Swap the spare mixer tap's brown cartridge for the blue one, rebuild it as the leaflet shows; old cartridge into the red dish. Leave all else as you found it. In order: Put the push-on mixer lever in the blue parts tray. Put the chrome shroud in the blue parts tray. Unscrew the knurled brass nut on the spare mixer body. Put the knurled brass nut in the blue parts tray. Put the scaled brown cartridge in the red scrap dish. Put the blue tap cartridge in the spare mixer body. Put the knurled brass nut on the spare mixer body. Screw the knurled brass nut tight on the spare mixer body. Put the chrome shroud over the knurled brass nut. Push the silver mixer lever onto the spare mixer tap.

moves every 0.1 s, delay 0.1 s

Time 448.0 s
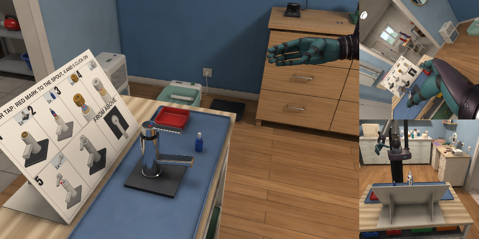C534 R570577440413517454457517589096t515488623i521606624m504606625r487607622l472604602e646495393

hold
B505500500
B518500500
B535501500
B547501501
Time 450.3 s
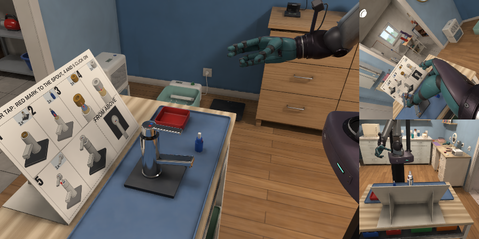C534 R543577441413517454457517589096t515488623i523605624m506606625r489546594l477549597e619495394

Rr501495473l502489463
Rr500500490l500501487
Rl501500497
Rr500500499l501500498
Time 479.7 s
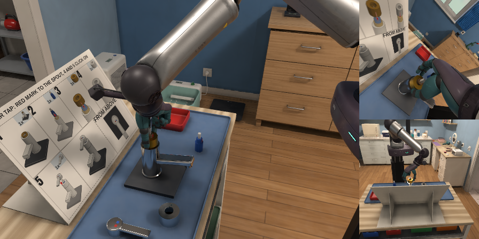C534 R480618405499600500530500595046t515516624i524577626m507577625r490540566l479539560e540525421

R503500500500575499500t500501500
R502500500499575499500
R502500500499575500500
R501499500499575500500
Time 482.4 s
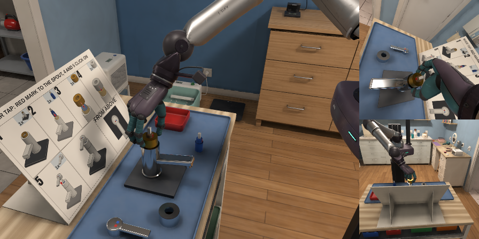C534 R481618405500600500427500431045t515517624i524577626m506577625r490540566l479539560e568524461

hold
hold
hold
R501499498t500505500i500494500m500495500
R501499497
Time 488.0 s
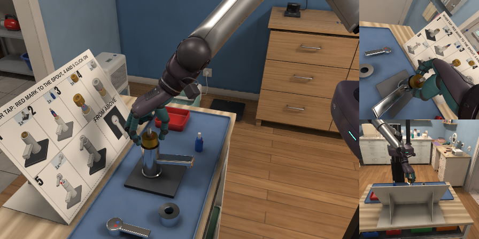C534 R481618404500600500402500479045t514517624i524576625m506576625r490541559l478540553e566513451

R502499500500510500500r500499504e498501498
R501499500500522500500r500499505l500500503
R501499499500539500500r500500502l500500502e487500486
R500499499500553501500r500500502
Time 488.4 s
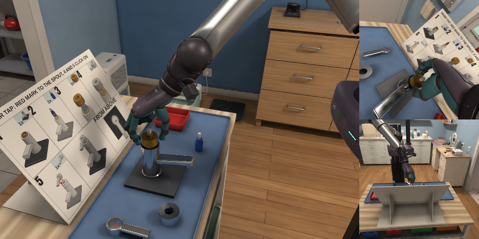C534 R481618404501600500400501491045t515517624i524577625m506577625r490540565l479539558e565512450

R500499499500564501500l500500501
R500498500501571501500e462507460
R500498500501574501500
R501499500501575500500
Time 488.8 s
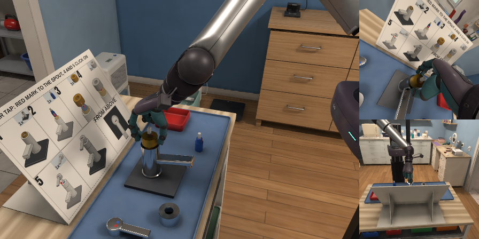C534 R481618404500600499416501555045t515517624i524577625m506577625r490540566l479539559e555514440

R502500500501576500500
R503500499501576499500
R504500498501576499500e466536465
R504500498501575498500
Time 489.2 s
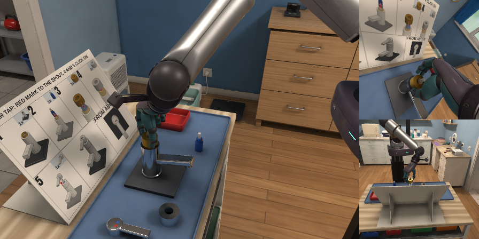C534 R480618405499600499482501598045t515517624i524577625m506577625r490540566l478539559e544521427

R503500498500575498500
R503500499499575498500
R502500499499575499500
R502500500499575499500
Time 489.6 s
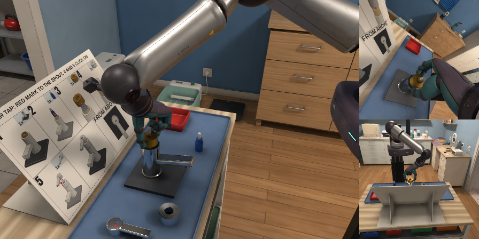C534 R481618404499600500559501581045t515517624i524577625m506577625r490540566l478539559e537534421

R502499500500575499500
R502499500500575499500
R502499501500575500500
R501499501499575500500e510517538
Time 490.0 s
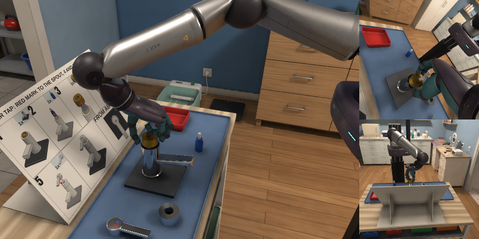C534 R481618404500600501599500513045t515517624i524577625m506577625r490540566l478539559e535543423

R501499502499575500500
R501499501499575500500e528506561
R502500501499576500500e538509572
R501499500499576500500e547510575
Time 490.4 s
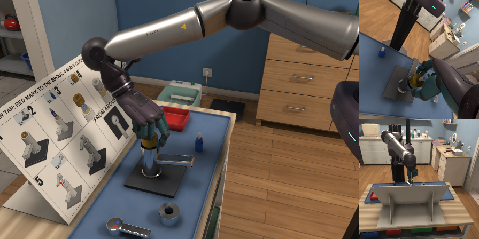C534 R481618404500600502578501438045t515517624i524577625m506577625r490540566l478539559e542545440

R501498500498576501500e554510574
R500496500498576502500e556498564
R501496499499576502500e555482551
R501496499499576502500e550461534
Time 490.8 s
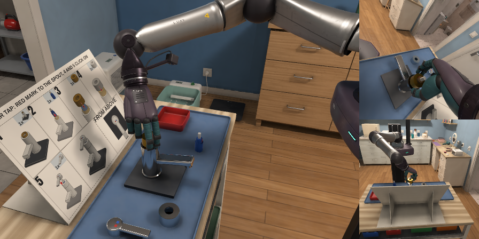C534 R481619405501600502508502400045t515517624i524577625m506577625r490540566l478539559e558546461

R502497498499570502500e539444514
R502498499498560502500
R502498499498544502500
R502499500499526502500
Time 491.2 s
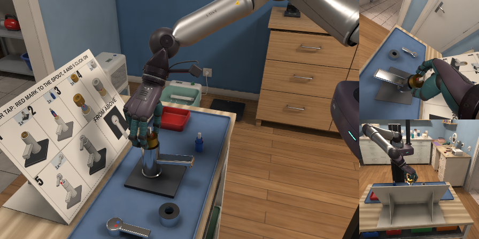C534 R481618404502600501439502421045t515517624i524577625m506577625r490540566l478539559e567529463

hold
R502499500
hold
hold
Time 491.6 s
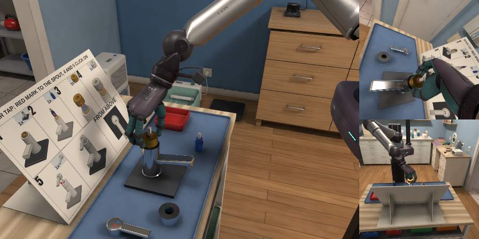C534 R481618404500600500427500431045t515517624i524577625m506577625r490540566l478539559e568524461

hold
R501500500t500505500i500495500m500495500
hold
Ri500495500m500495500
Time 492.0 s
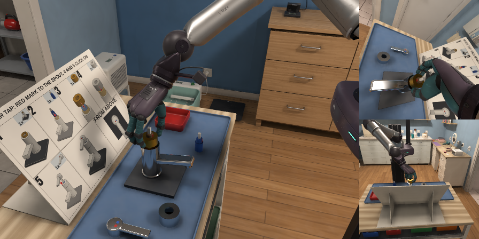C534 R481618404500600500427500431039t515520624i524573625m506574625r490540566l478539559e568524461

Rt500499500i500495500m500495500
Ri499500500m500495500
R501500500500497501500t500504500i499498500m500499500
R502500500500486500500t501514498i499495499m500496498r500501498l500500498
R502500501500471500500t501517497i499493499m500495498r500500497l501500497
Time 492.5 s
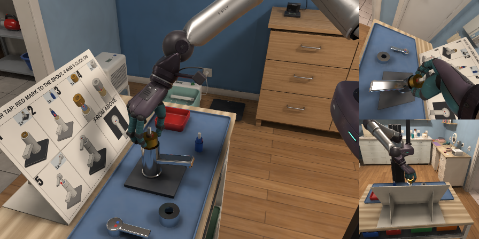C534 R481618404500600500428500430037t515520624i524572626m506571626r490540566l478539559e568526462

R501499500500453500500t501513497m500495498
R501499500500439500500t501514497i499492498m500494498r500500497l501501497
R501499500500430500500t500515497i499491498m500493498r500500497
R501499500500426500500t500518496i499490498m500492498l500501498
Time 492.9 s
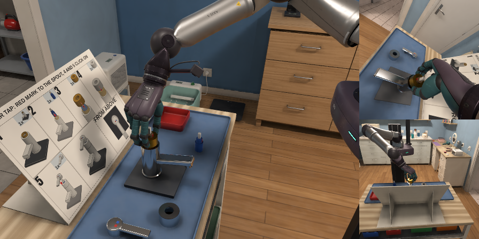C534 R481618405500600501469501405035t516522624i523572626m506571625r490540562l479539556e563544464

R501499500500425500500t500520495i499489497m500491497r500500497l500500498
R501499500500425499500l500500498
R501499499500424499500r500500497l500501498
R501499499501424499500r500501497l500501498
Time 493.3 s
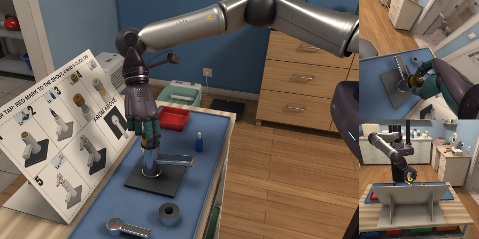C534 R481618405499600500547501412034t516523624i524572625m506571625r491540559l479540553e547552449

R501499499501424499500
R501499499502425499500e471493439
R501499499502425499500t499519495r499501499l500501499e478479444
R501498499502425500500e486464452
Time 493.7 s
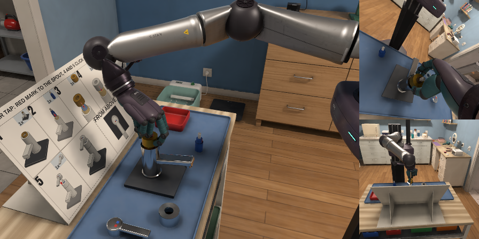C534 R481618404499600499596501473034t516522624i524571625m506571625r491541557l479541552e536551431

R501498500502424500500e494452459
R501498500501424500500r500502499
R501499500502424500500
R501499500502424500500
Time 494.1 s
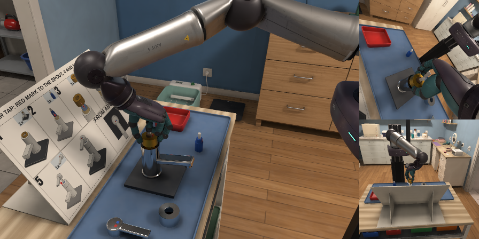C534 R481618404499600499586501551034t516522624i524571625m506571625r490543556l478542551e536537422

R501498500502424500500
R501498500501424500500
R501498500501424500500
R501499500501423500500
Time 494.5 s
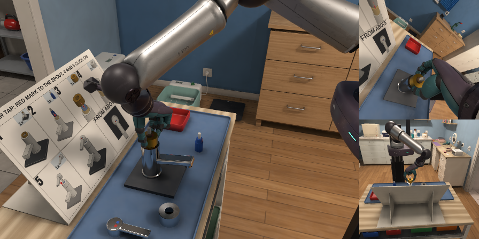C534 R481618404500600499523501597034t515522624i524571625m506571625r490543556l478542551e541525425

R501499500501424501500
R501499500501424501500
R502498500500424500500
R502498500500425500500
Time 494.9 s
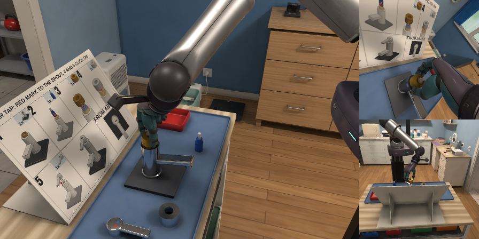C534 R481618404500600500444500583034t513522624i524570625m506571625r490543556l478542551e552515436

R502499500500426500500e541489544
R502499500500428501500t503520495i499491498
R502499500500436501500
R502499500499447501500e521501524
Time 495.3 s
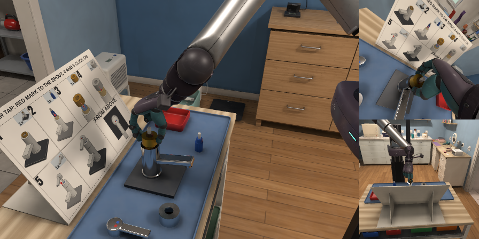C534 R481618404501600501402501519034t514522624i524571625m506571625r490543556l478542551e563512447

R501498500499464502500
R501498500499480502500
hold
hold
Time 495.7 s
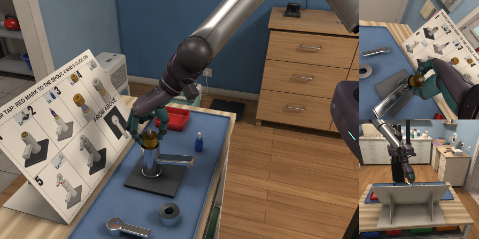C534 R481618405500600501402500480034t515523624i524571625m506571625r490543556l478542551e567512451

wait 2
Rt501516496i498491498m500492498
Rt500507499i499496499m500497499
Rt500499500i500501500m500501500
Rt500497500i501503500m500503500
R501499500t500496500i500504500m500504500
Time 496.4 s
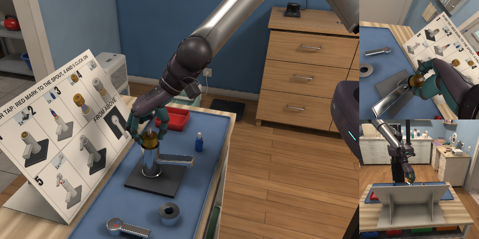C534 R481618404500600500402500479038t515520624i524573625m506573625r490543556l478542551e567512452

Ri500503500
hold
Rm500501500r500499502l500499501
Rt500499500i500501500m500501500r500498506l501498505
Rr500498504l500498504
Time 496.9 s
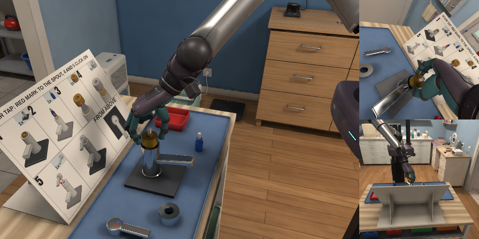C534 R481618404499600500402500479043t515518624i524576625m506576625r490543557l478541551e567512452

Rr500498507l501498506
R501500500500510500500e497501498
R501500500500522500500r500499505l501500504
R501500499500539500500r500500502l500500502
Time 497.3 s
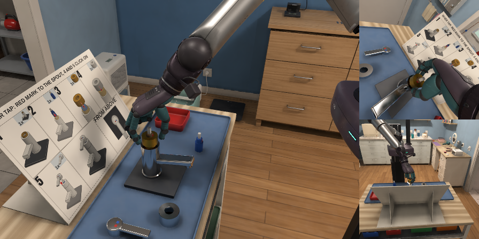C534 R481618405500600500401500483045t515517624i524577625m506576625r490540564l479539558e566512451

R500499499500553500500e478501477
R500498499500564501500r500500501
R500498500500571501500
R501498500501574501500e459513457
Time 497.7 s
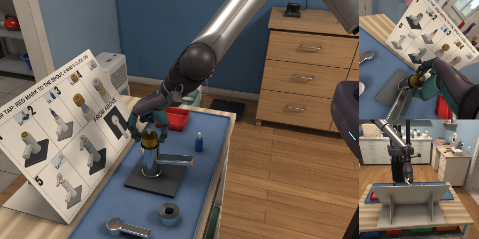C534 R481618404500600499407501537045t515517624i524577625m506576625r490540566l479539559e559513443

R501498500501575500500
R502499499501575500500
R503499499501576499500
R503500499500576499500
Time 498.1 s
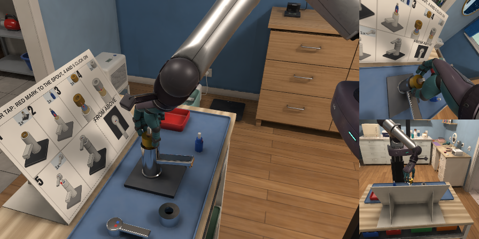C534 R480618405499600499462500593045t515517624i524577625m506576625r490540566l479539559e547519430

R503500499500576499500
R503500499500575499500
R503500499500575499500
R502499499499575499500
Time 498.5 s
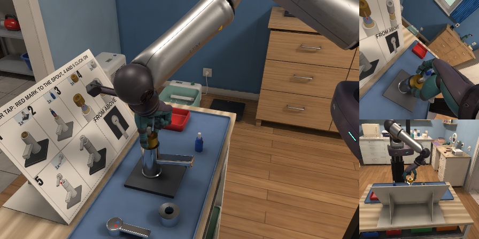C534 R481618405498600500541501591045t515517624i524577625m506576625r490540566l479539559e538530422

R502500500499575499500
R502499500499575499500
R502500500499575499500
R501499501499575500500e502527526
